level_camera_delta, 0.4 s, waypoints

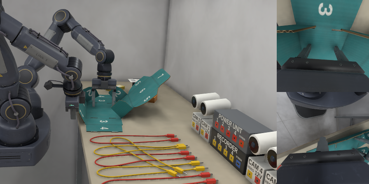R -225 424 1207, -5 91 42, -12 -42 90, 0. L -135 450 1470, 2 99 -13, 99 0 14, 80. Base. Camera 466, 2 25 97, 100 -7 0

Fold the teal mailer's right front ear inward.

R537496547500500501501 L499508500500500500501 B500500500
